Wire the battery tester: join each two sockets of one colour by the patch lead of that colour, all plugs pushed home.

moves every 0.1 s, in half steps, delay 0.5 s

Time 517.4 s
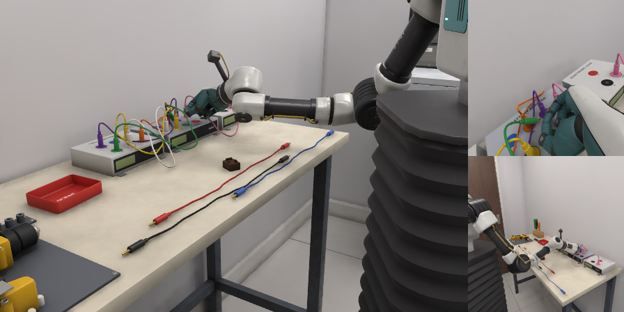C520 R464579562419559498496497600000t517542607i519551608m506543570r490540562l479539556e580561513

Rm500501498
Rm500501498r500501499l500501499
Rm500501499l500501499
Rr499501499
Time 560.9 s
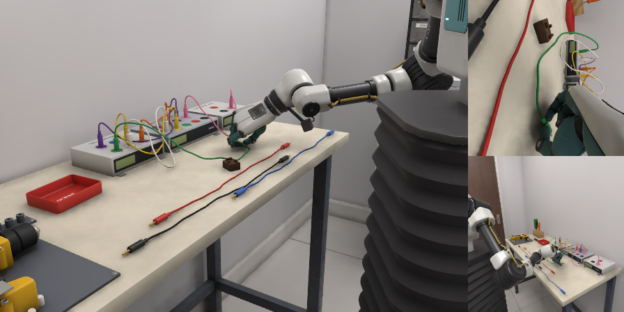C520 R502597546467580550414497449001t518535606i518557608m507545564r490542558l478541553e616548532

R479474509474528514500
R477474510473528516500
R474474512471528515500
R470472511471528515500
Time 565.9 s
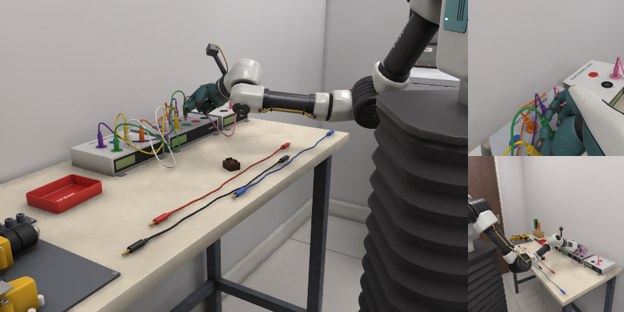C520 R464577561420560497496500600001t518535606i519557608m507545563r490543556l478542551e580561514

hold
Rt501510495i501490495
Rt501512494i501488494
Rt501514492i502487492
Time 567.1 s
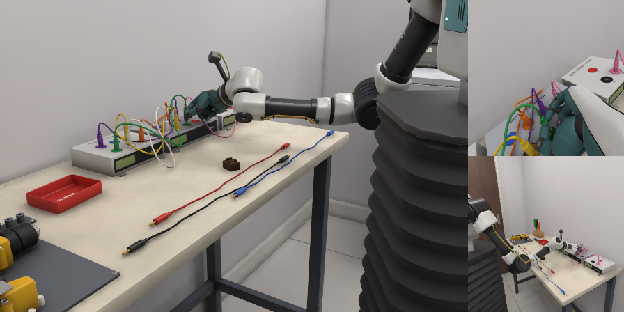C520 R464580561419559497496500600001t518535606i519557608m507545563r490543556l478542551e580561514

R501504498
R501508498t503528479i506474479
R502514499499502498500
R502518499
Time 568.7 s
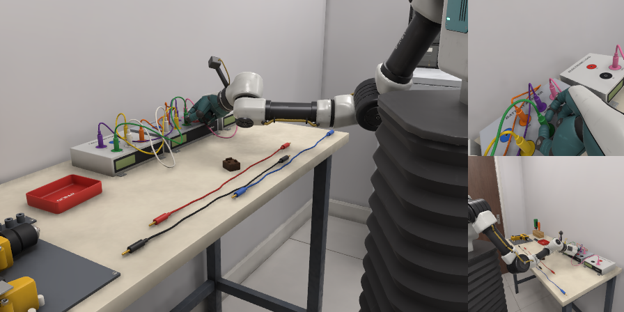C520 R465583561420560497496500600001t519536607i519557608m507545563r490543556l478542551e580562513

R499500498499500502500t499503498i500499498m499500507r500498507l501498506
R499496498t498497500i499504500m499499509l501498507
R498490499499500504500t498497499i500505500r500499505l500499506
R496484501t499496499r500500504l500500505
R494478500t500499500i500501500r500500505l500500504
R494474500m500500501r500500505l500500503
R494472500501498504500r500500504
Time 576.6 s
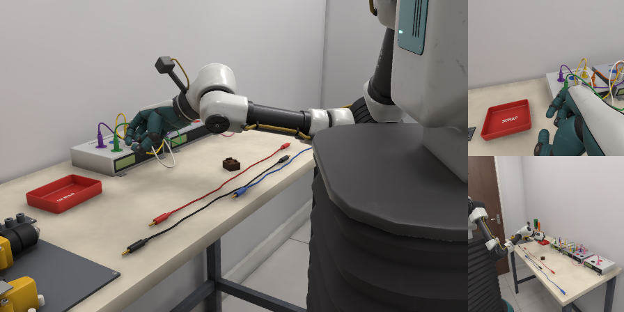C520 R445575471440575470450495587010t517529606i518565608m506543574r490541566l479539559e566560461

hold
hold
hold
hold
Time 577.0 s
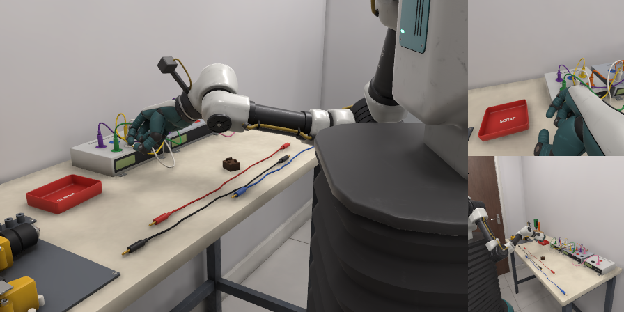C520 R446575473440574470450495587010t517529606i518565608m506543574r490541566l479539559e566561461

hold
R507502483503492497500
R516508471504482493500
R526516455504478491500
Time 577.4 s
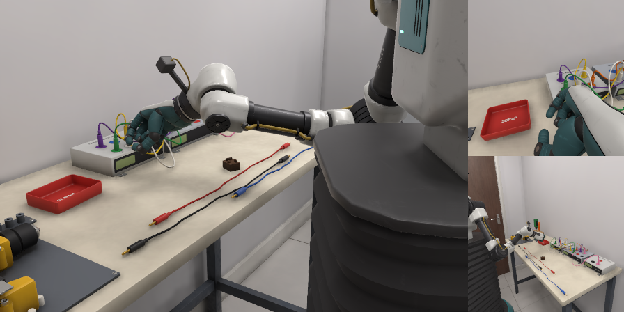C520 R446575472440574470450495587010t517529606i518565608m506543574r490541566l479539559e566561461

R534522443507478489500
R542528428507478489500
R546532421507476489500
R546532421504476491500
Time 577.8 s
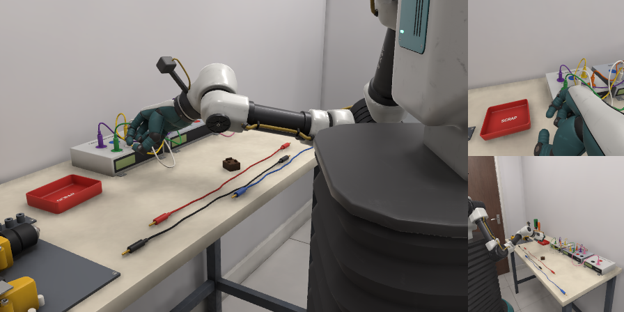C520 R446575472441575470449495586010t517529606i518565608m506543574r490541566l479539559e566561460

R542530426504476491500
R538528436505476489500
R529522446507478489500
R521516458507478489500
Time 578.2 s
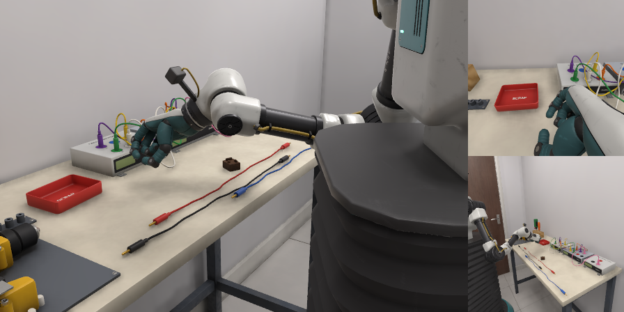C520 R453580461451580465437495577010t517529606i518565608m506543574r490541566l479539559e571563456

R515510467504478491500
R509504482502484492500
R502500492
hold
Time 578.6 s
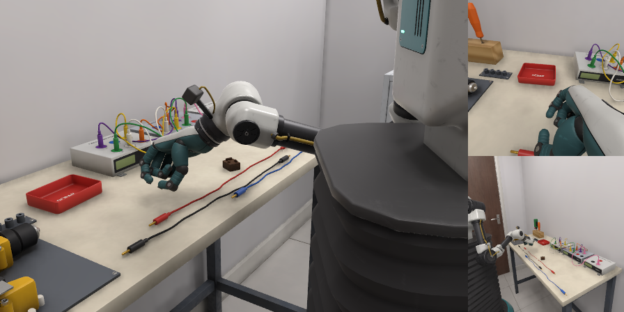C520 R462586447462584461425497566010t517529606i518565608m506543574r490541566l479539559e577567443

hold
hold
hold
hold
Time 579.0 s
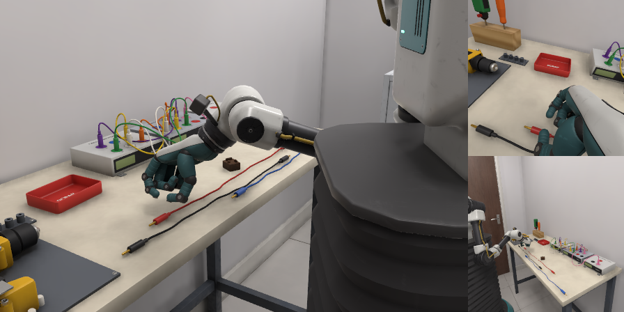C520 R466589440473587460417500555010t517529606i518565608m506543574r490541566l479539559e577568439

R498500499
hold
hold
R499498498
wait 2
R499510498
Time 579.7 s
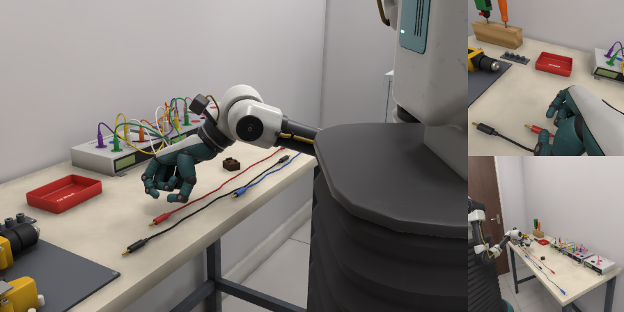C520 R466589440474588459416500555010t517529606i518565608m506543574r490541566l479539559e577568440

R499524498502500501500
R499532498
R499532498
R499526498
R501522498
R501512498
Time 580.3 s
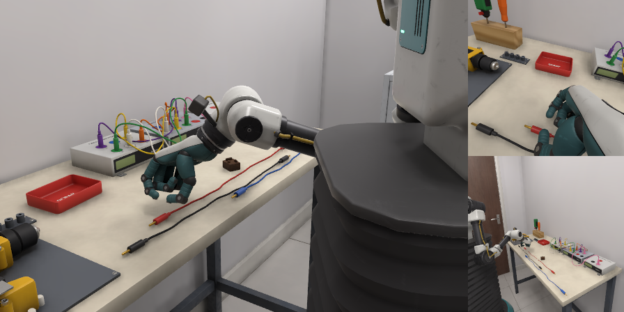C520 R465590440474587459416500555010t517529606i518565608m506543574r490541566l479539559e577568439

R501508498
hold
R499500498
hold
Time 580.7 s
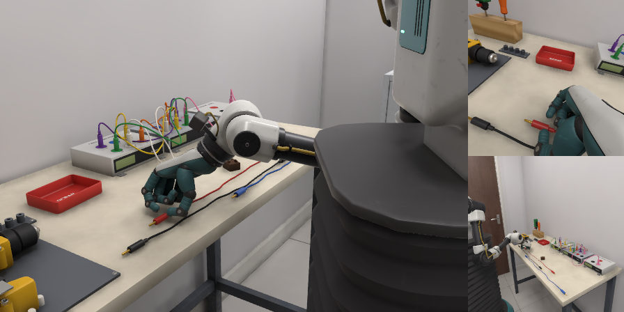C520 R465597440474588460416500555010t517529606i518565608m506543574r490541566l479539559e577569436

hold
Rt500504500i500495500
hold
R498498499i500495500
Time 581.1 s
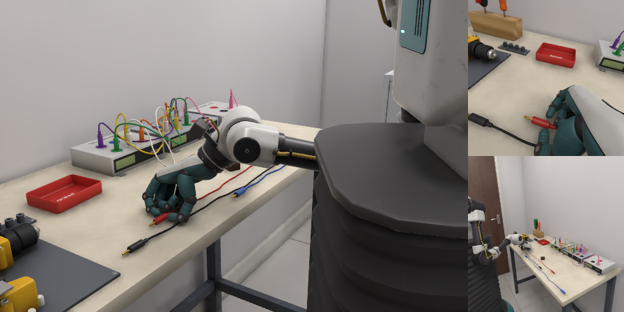C520 R465599440474588460416500555010t517530606i518565608m506543574r490541566l479539559e578569436

Rt500503500i501495500
Ri501495500
R499498498t500498500i501495500
Rt500500499i500498499
Rt500504498i500496497m500500498r500500498l500500498
Rm500500497r500500497
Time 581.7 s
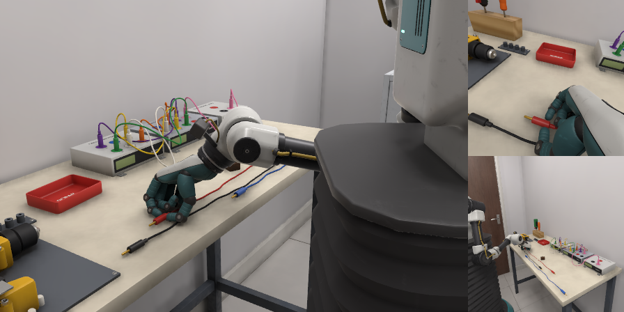C520 R465599440474588460416500555005t518532606i518560608m506543574r490541566l479539559e578569436

Rt500503499i500498499m500500497r500500497l501500497
Rm500500497r500500497
Rm500500497l500501498
Rr500501498
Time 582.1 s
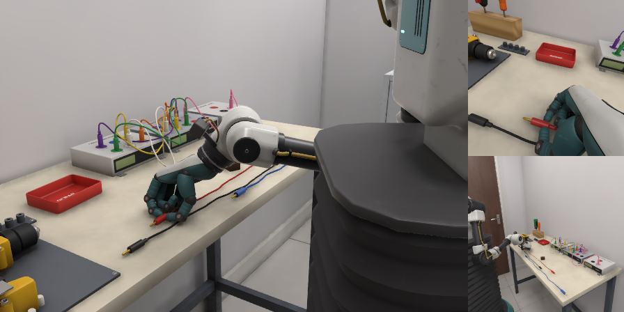C520 R465599440474588460416500555003t518532606i519556608m506543574r490541566l479539559e578569436

hold
hold
R503488505t500504498i501495498m500500499
R508474510502500501500t500506497i501494497m500501498r500501498l500501498
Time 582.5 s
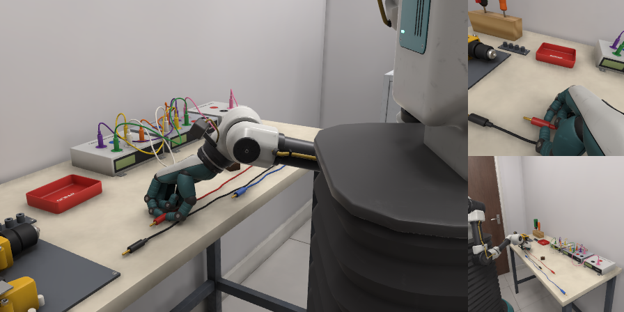C520 R465599440474588460416500555001t518534606i519556607m506544570r490541562l479539556e578569436

R512456518514498495500m500500497r500501497
R515442523526498488500i501494497m500500497l500501498
R517426529533496484500m500500497r500501498l500501498
R520416534536496483500t501507497i501493497m500501498
R525408540536496483500t501508496i501492496r499501498
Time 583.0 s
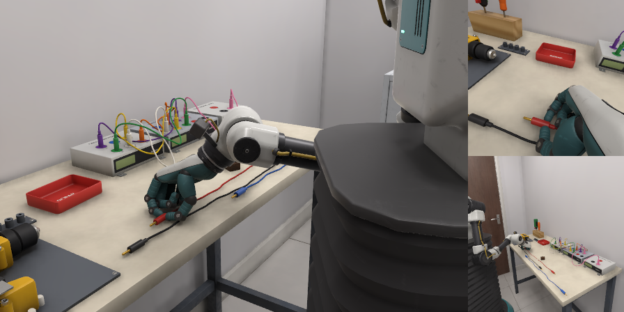C520 R465598441474588460416500555001t518534606i519556608m506544568r490541560l478540555e578569436

R524406542536496483500t501510496i502490495
R525410540536496483500t501511495i502489494
R522416535536496483500t502513494i503488493
R517428529537494485500t502514492i502487491
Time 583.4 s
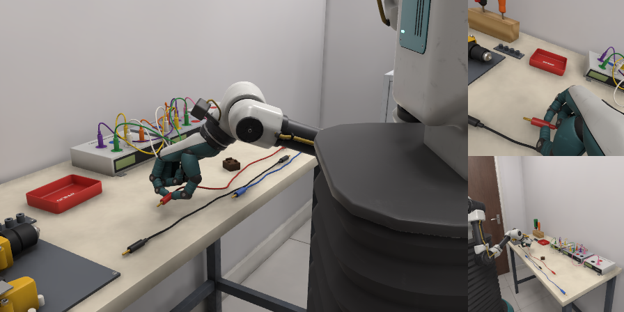C520 R469588446479594472416497553000t517535606i519556608m506544564r490543557l478542552e576568440

R515438523537494485500m500500499
R510454515536496483500
R508466508533496484500
R503480503524498488500
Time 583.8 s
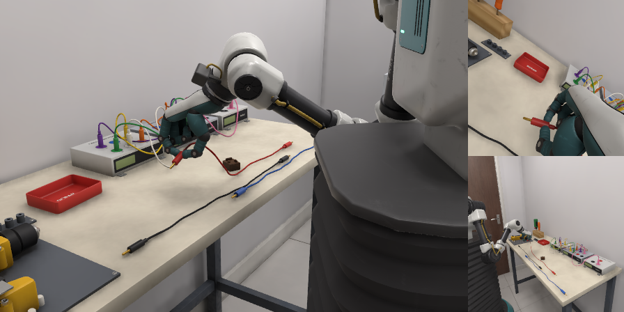C520 R474571455491599495414494550001t518535606i520555608m506545563r489543556l478542551e568567447

Rt501512494i502489493
Rt501508496i502493495l500500499
Rt501506497i500494496
hold
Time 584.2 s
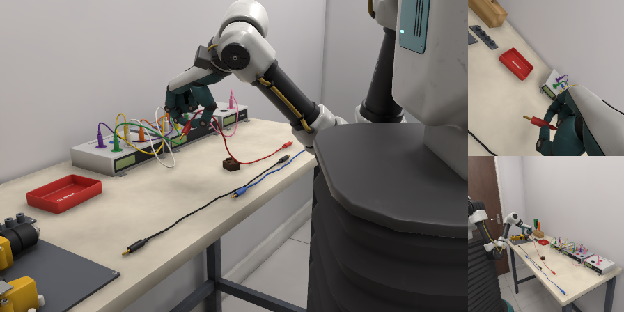C520 R478559461500598519411492546000t518535606i519555608m506545563r489543556l478542551e554570439

Rl501500500
hold
hold
B499499500
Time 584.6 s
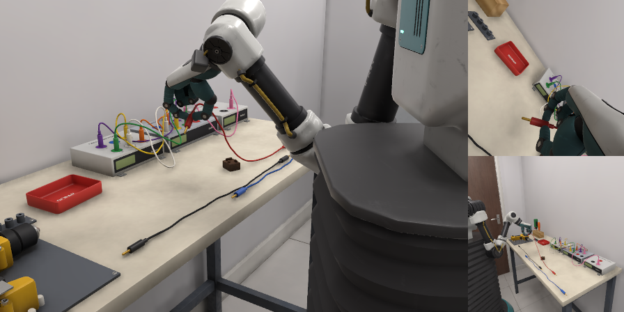C520 R478557462505596529411492544000t517535607i522555608m506545562r489543556l478542551e549571431

B497494500
B494489500
B490483500
B487478500
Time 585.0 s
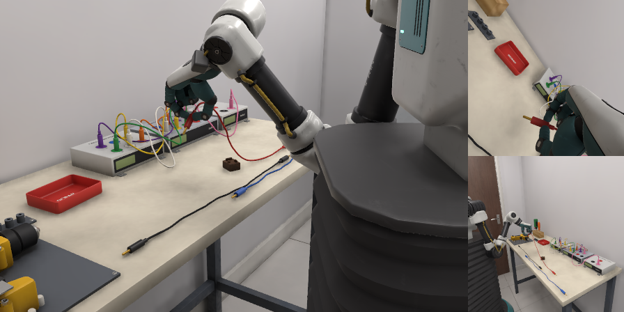C520 R478557462505596529411492544001t518535606i519555608m506545562r489543556l478542550e549571431

B484472500
B481468500
B479465500
B478463500
